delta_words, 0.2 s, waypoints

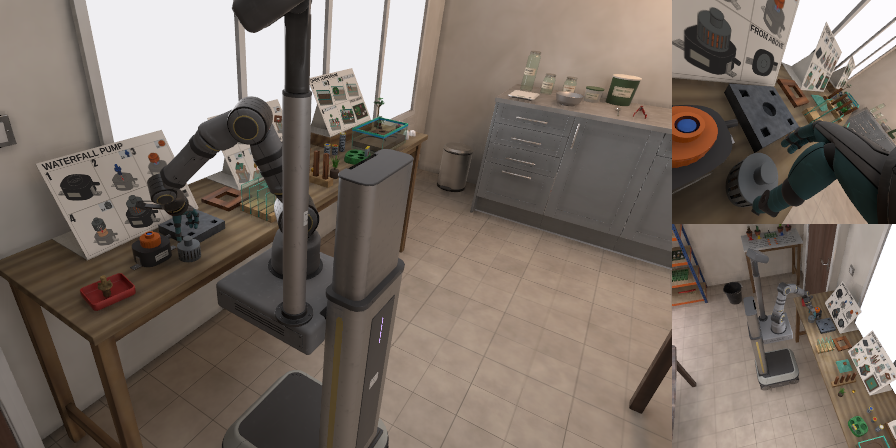R -405 683 1115, 0 100 0, 20 0 98, 69, tips 12 -2 105, 18 80 105, 4 80 105. Base. Camera 770, 3 49 87, 100 -6 0

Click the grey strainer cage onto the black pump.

R right 1 down 2 ccw 1 close 1t500500500i501500500m500500500
